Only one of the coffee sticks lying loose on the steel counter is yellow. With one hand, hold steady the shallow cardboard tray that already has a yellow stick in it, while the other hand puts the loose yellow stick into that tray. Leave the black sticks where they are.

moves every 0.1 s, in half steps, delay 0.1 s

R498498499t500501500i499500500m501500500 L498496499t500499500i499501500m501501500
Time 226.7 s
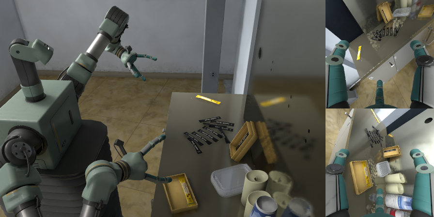C534 R488667423561539569578458454142t500418647i571541647m429541647e425686335 L473661583575545451452486413142t500582647i571459647m429459647e446586564

R499500497502502505500t500509500i492496500m508496500 L505496498503500499500t500491500i492505500m508505500
R500504496506506511500t500512500i490494500m510494500 L519492497504500500500t500488500i490506500m510506500
R500508494513512522500t500511500i491494500m509494500 L535490492509500499500t500489500i490505500m510505500
R501512492517516528500t500508499i491495499m509495499 L549488491511500500500t500492500i491505500m510505500
R502514490519520533500t500506500i491495500m509495500 L559488491513500501500t500494500i490506500m510506500
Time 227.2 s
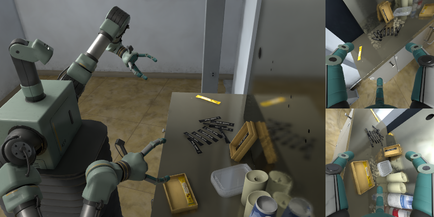C534 R489668423561541568579466449122t500431647i560535647m440535647e425687335 L477660583575547453452489413122t500569647i560465647m440465647e451587560

R504516491520520536500t500505500i491495500m509495500 L565490493514500501500t500495500i490506500m509506500
R504516491520522536500t500506500i490494500m510494500 L569494495516502502500t500495500i491506500m509506500
R504516491520522536500t500507500i490494500m510494500 L572500496517502500500t500493500i490506500m510506500
R502516490520522536500t500508500i490494500m510494500 L574506497517502500500t500492500i490506500m510505500
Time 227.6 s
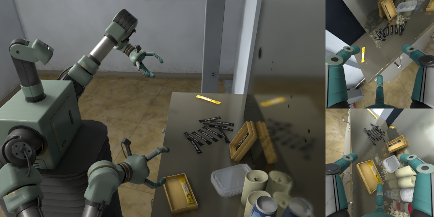C534 R490671421560545566577489437099t500438647i548528647m452528647e426688337 L488660582574551456452496413100t500562647i548472647m451472647e460590552

R502514490520522536500t500508500i490494500m510494500 L574510499516500502500t500491500i490505500m510505500
R501516492520524536500t500508500i490494500m510494500 L574516499516500502500t500491500i490506500m510506500e557548454
R502516490518524535500t500508500i490494500m510494500 L573520501516500502500t500492500i489506500m510506500
R504516491518526535500t500508500i489494500m511494500e510514517 L572524503516502502500t500492500i489506500m511506500
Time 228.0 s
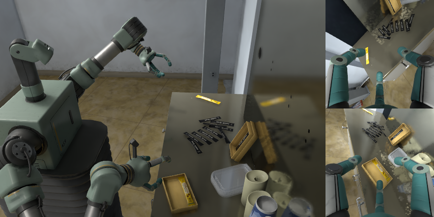C534 R490674420559550564568512428075t500448647i537521647m463521647e427690338 L501662582573556461451503413074t500551647i537479647m463479647e469597544

R504516491518526535500t500511500i489494500m511494500 L569526504516502502500t500489500i494503500m506503500
R503516493518526535500t500512500i489494500m511494500 L569528506514502501500t500488500i495503500m505503500
R501516492518526535500t500512500i495497500m505497500 L566530507514502501500t500487500i497502500m504502500
R502516490519528533500t500512500i496497500m504497500 L566532507516502502500t500498499i496502499m504502499
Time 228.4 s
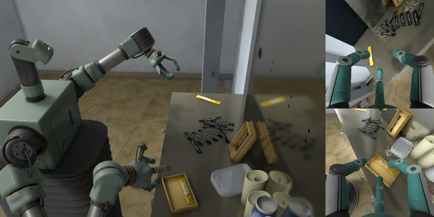C534 R491677418557556561552533421047t500461647i524514647m476514647e428692341 L513667583571561465450510414053t500538647i528484647m472483647e477607539

R504514491519528533500t500512500 L564534506516502502500t500498499i494503499m506504499
R504516491517528533500t500502499i494496498m506497498 L564536506516502504500t500498499i498501499m501501499
R504516491517528533500t500503500i499500500m501500500 L562538507514502503500t500494499i497502499m503502499
R501516492517530533500t500503499i497499499m503498499 L563538510514502503500
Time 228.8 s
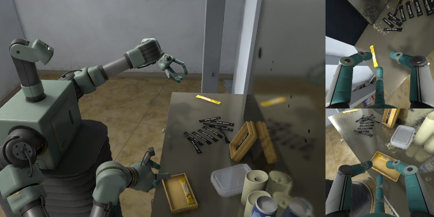C534 R492680417555560558531550419034t500472646i520511646m480512646e429693342 L524673585570565470448516416043t500534646i524486646m476486646e482620535

R501516492517530533500t500505499i498499499m502498499 L561540509516502504500t500501501i502499501m499499501
R504516491518532531500t500501500i500500499m500500499 L561540509516504504500t500499500i499501500m501501500
R504516491516532530500t500501501i502501501m498501501e508512518 L559542508516504504500t500499501i503498501m497498501e509562499
R504516491516532530500t500500501 L558542510514504503500
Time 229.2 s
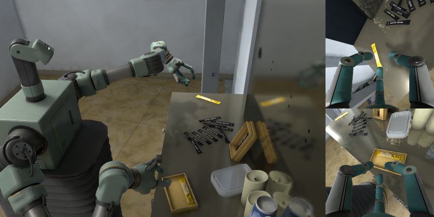C534 R493684415553565555506561421030t500475646i519511645m481511645e430694344 L535681587567569474446522419041t500531646i523486646m477486646e485631534

R501514492516532530500i502501501m498501501 L558542510514502503500
R503514493516532530500 L558544510514502503500
R504516491516532530500e506496500 L558544510514504503500
R504516491516534530500e506488491 L556544509513504505500
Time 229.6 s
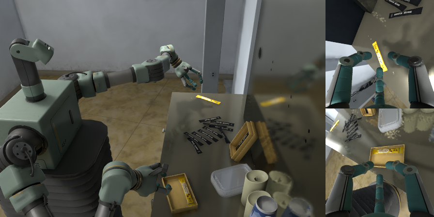C534 R493687414551569551481567429033t500475647i521512647m479512647e431695346 L545689589565573478443527422044t500530647i526485647m474485647e485640536

R502516490516534530500e503482486 L556544511513504505500
R501516492515534527500e504488491 L552540510513504505500
R502516490515534527500e504490495 L548536510511504504500
R504516491515536527500e504490495 L540532507
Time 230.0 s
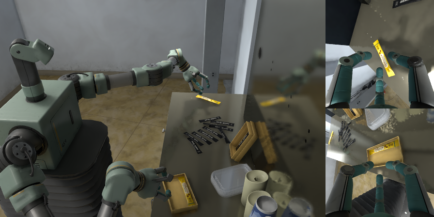C534 R494690413549573548456568441033t500475647i521512647m479512647e431693344 L555697591561577481440530426044t500530647i526485647m474485647e483646542

R504516491515536527500e505486493 L534528507504500500500
R504516491513536527500e506484491 L528524505503500499500
R504516491513536527500e506484491 L522518504
R502516490513538527500e506484491 L514510503
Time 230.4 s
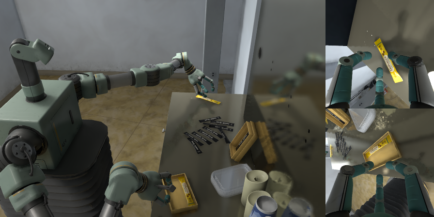C534 R495693411546577544435563458033t500475647i521512647m479512647e432690343 L561702593560578483439531427044t500530647i526485647m474485647e479649550

R502516490514538525500e506482491 L504504500
R502516490512536524500e506482491
R504514491511534522500e507488494 L497496497
R504514491509526516500
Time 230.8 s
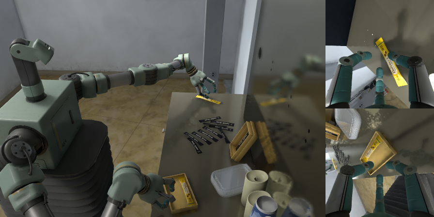C534 R496696410544580540419555478033t500475647i521512647m479512647e433687341 L563704593561578483439531427044t500530647i526485647m474485647e478650553

R504520489506520511500
R502518490
R501512492503506503500
R500502496
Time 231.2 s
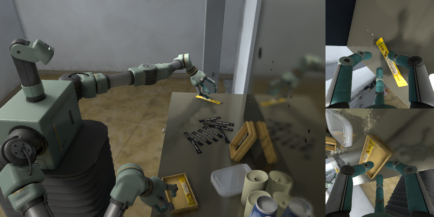C534 R497700408543582538414550489033t500475647i521512647m479512647e432689341 L563704593561578483439531427044t500530647i526485647m474485647e477650554

hold
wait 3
R496496499
R496494499
hold
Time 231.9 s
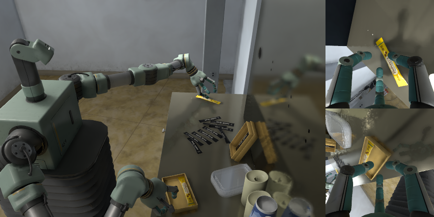C534 R497700408543582538414550490033t500475647i521512647m479512647e432689341 L563704593561578483439532427044t500530647i526485647m474485647e477650554

hold
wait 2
L495498496
L494504498
L496508499
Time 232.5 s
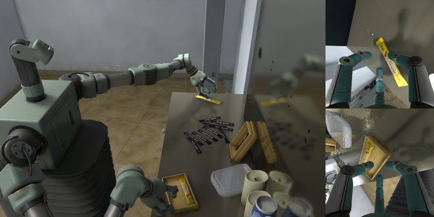C534 R497699408543582538414550490033t500475647i521512647m479512647e432688341 L563704593561578483439532427044t500530647i526485647m474485647e477650554

L496510499
L496510499
L494510498
L494510498
